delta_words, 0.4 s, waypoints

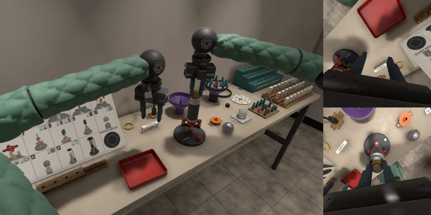R 153 359 686, 0 100 0, 100 0 6, 26. L -24 416 589, 0 100 0, -95 0 30, 52. Camera 587, 2 54 84, 100 -4 0

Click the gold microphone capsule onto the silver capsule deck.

R down 12 tipaway 0 close 26 L right 0
